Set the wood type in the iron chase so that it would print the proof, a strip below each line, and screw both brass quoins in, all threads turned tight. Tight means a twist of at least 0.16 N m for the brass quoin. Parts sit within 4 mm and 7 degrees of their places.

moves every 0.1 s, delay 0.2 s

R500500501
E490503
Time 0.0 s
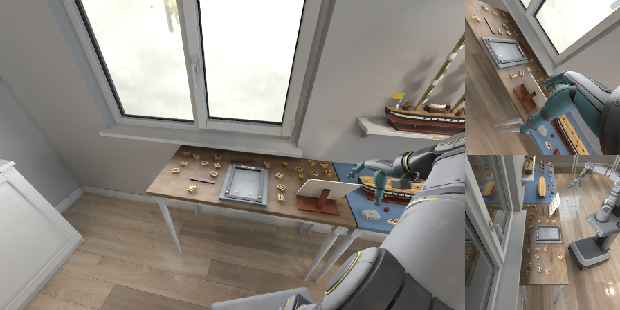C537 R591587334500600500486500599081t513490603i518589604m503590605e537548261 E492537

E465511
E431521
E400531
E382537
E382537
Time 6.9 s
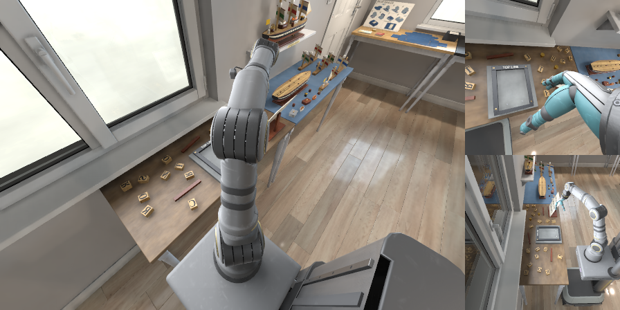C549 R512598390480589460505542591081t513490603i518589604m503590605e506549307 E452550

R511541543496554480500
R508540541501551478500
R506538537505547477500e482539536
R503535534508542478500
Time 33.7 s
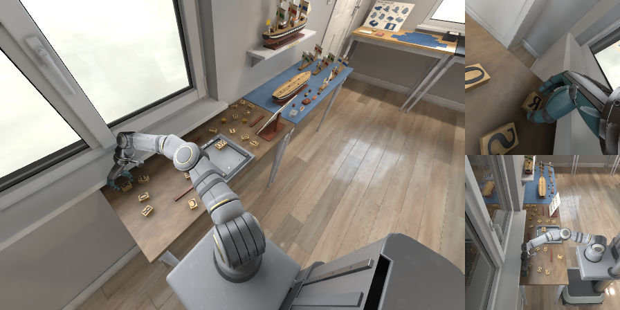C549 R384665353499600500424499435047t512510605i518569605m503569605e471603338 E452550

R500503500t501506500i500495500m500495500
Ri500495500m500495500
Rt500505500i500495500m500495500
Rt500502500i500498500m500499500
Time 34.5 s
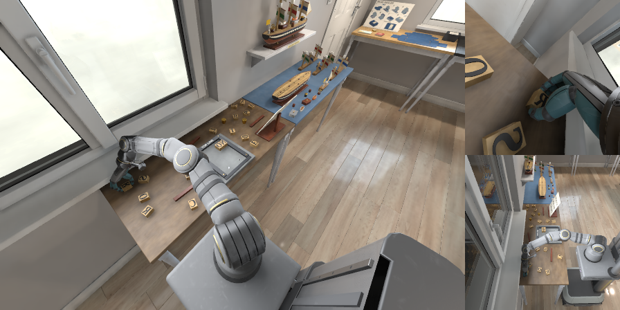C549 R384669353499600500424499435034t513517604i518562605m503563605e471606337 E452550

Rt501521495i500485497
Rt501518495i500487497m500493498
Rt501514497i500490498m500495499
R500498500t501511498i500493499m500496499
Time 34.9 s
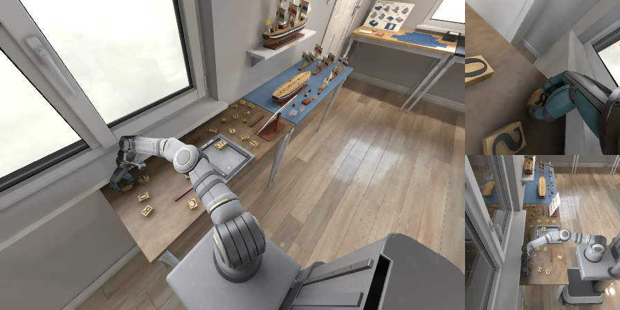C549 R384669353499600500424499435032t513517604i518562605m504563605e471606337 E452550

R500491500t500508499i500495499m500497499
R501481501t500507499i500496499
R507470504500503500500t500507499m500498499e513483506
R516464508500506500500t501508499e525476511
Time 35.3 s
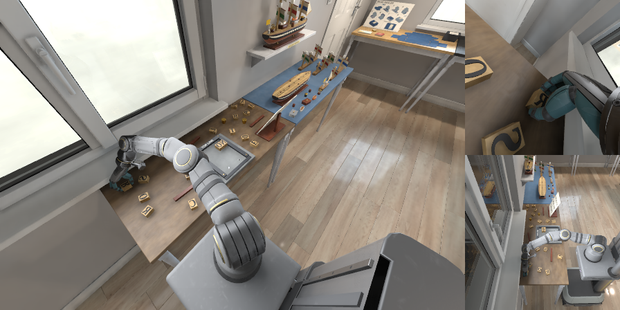C549 R384667353499600500424499435034t513516605i518562605m504563605e471605337 E452550

R532465517500513500500t501511498i499494499m500497499
R548471526500520500500t501513497i499492499m500495499
R564482534500528500500t501514497i500491499
R574491539499532500500t501514497
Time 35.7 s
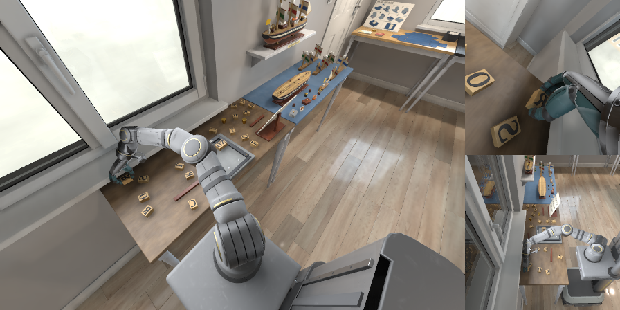C549 R390656356499600500419500441034t513516604i518562605m503563605e478598340 E452550

R580497541499535500500
R582500542499536499500t501513498
R583501543499536499500t501512498i499492498
R582501544500536499500t501511498
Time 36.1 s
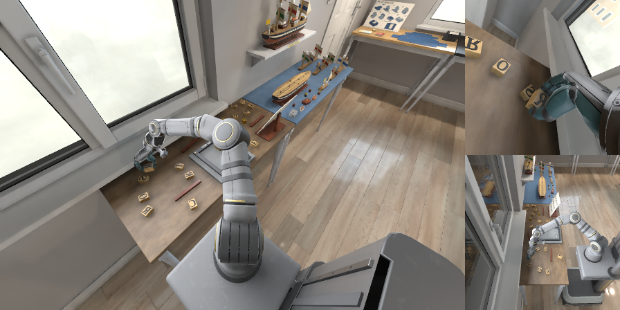C549 R414653369499600500403499474033t513517604i518562605m503563605e502585343 E452550

R582500544500536500500t501511498i499493499m500496499e547479477
R582500543500536500500t501510498
R582500543500536500500
R581500543500535499500i500493499
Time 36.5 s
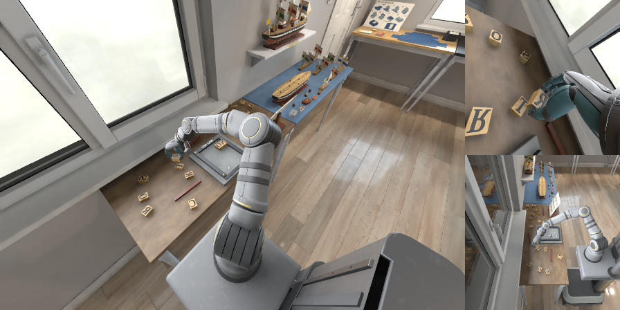C549 R441653383499600500401499516033t513516604i517562605m503563605e520575337 E452550

R575500540500532499500
R566500536500529500500
R550500527500522500500
R535500519500516500500
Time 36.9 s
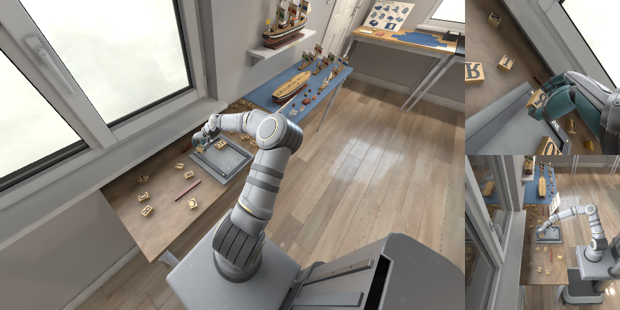C549 R467653397499600500415499552034t513516604i518562605m503563605e530570330 E452550

R519500510
hold
R502499502500501499500
hold
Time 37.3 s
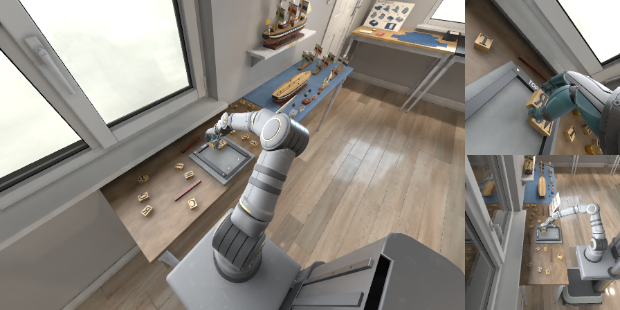C549 R478653403499600500425499567034t513516604i518562605m503563605e532569327 E452550

hold
R499500500
hold
hold
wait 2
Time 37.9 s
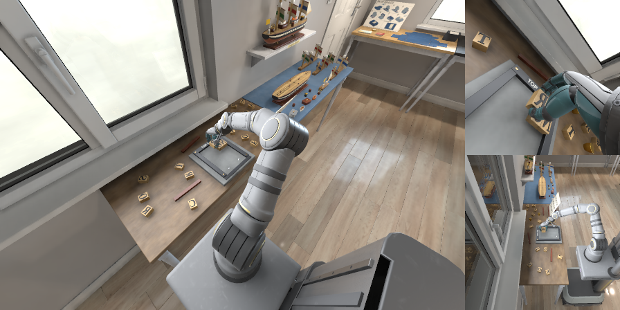C549 R478653403500600500426500567034t513516604i518562605m503563605e532569327 E452550

R499500499
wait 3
R500513499
R500524499500499501500
R501529500
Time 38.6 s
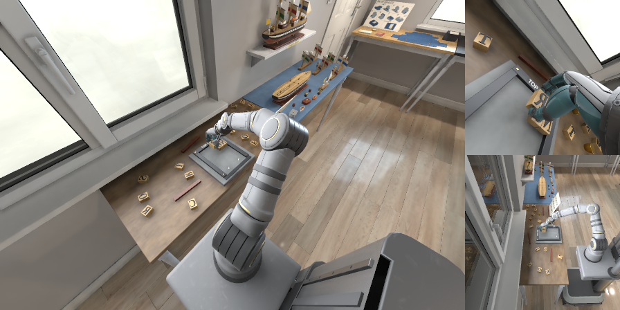C549 R478653403500600500426500567034t513516604i518562605m503563605e532569327 E452550

R502524502
R503516503
R502510502t500508499i500495499m500498500
R502505502t500503500i500498500m500499500
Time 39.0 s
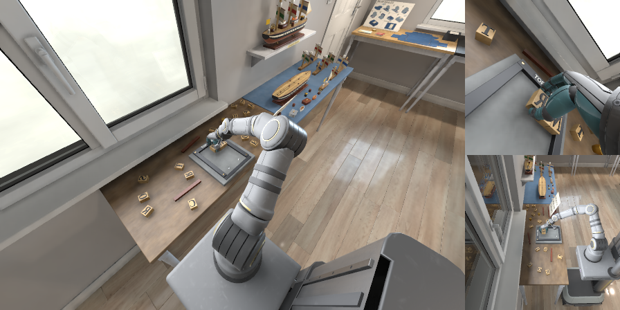C549 R479661403499600500425499566034t513516604i518562605m503563605e533573330 E452550

Rt500499500i500501500m500501500
Rt500499500m500501500
Rt500498500i500502500m500502500
Rt500498500i500503500m500503500
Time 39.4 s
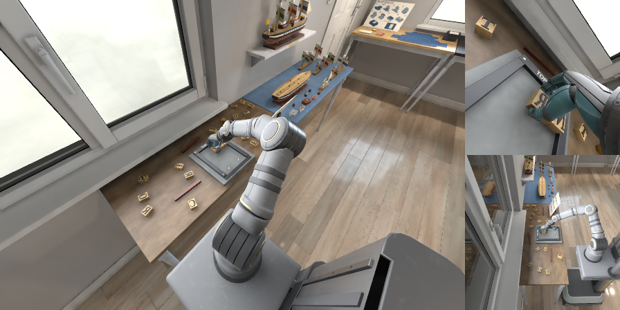C549 R479663404499600500425499566035t513515605i518563606m503563605e533575331 E452550

Rt500497500
Rt500498500i500503500
Ri500501500
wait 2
R499486500
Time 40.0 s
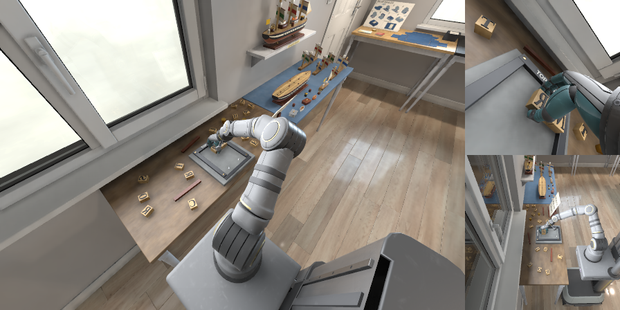C549 R479664404499600500425499566042t513512605i518567606m503567605e533575331 E452550

R498474499500500499500t500498500i500502500m500503500
R494471497500498499500
R488479493500495499500m500502500
R476489486500491500500
R463495479500486500500
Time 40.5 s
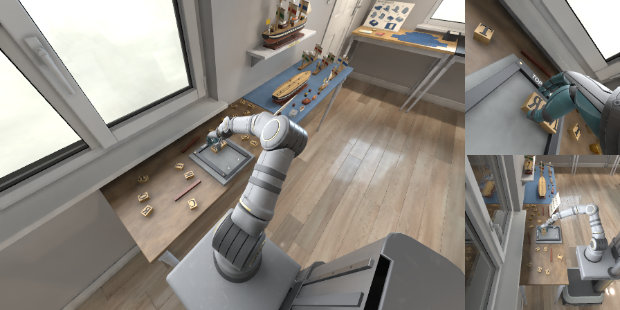C549 R479659404499600500425500566044t513511605i518568606m503568605e532571329 E452550

R450498471500481500500
R442500466500478500500
R438502464500476500500
R437505463500476500500
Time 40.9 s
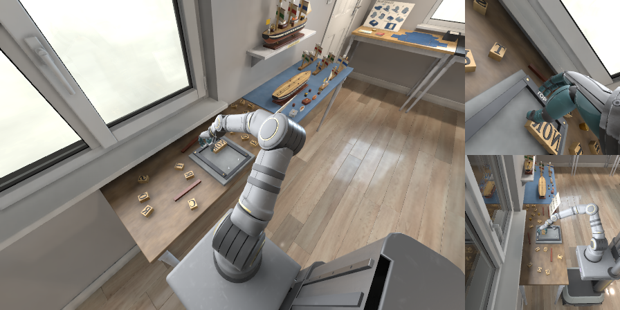C549 R469655398500600500417500555046t513510605i518569606m503569605e530570329 E452550

R441508466500477500500
R448510469499480500500e481514517
R460508477499485500500
R473506484500490500500
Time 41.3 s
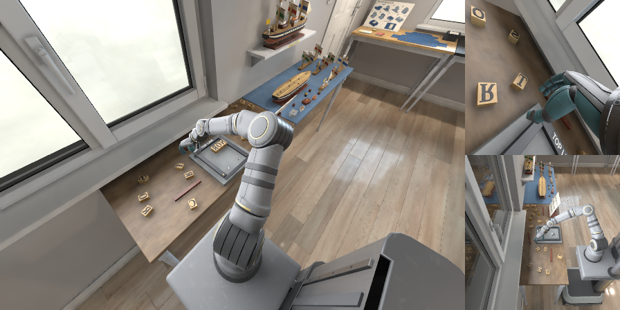C549 R449656386500600501405500531046t513510605i518569606m503569605e524572333 E452550

R485503492500494500500
hold
R498500499
hold
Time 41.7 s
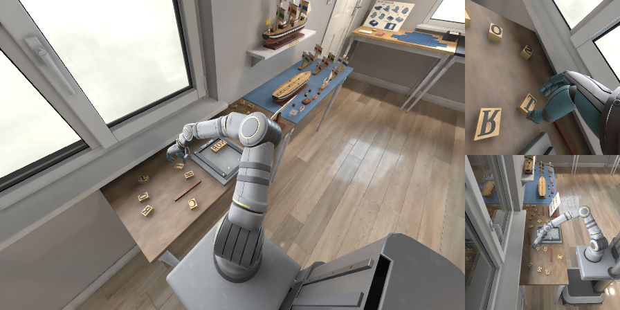C549 R438659379500600500401500517046t513510605i518569606m503569605e520575337 E452550

hold
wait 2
R501509500
R501519501500501501500
R501528501
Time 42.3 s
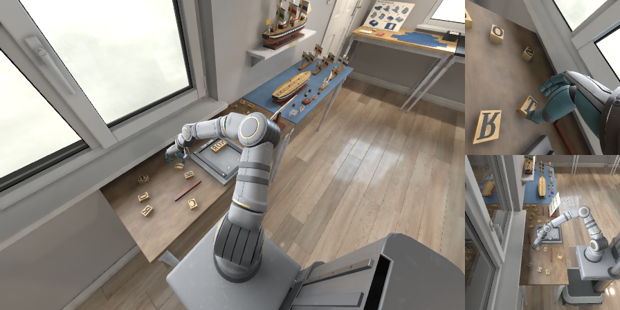C549 R437659379500600500401500516046t513510605i518569606m503569605e519575337 E452550

R500529501
R500521500
Rt500503500i500497500m500497500
Rt500505500i500495500m500495500
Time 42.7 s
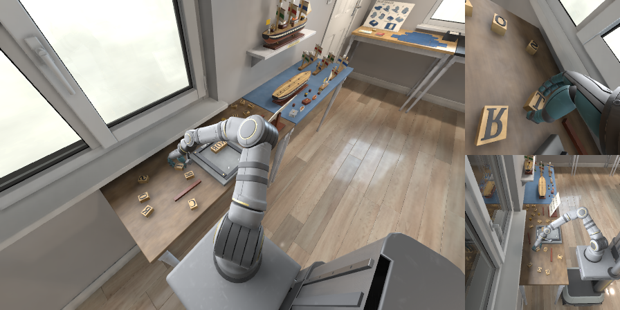C549 R438667379499600500401499517046t513510605i518569606m503569605e519579339 E452550

Rt500505500m500495500
Rt500505500i500495500m500495500
Rt500501500i500498500m500499500
Rt500509499i500493499m500497499
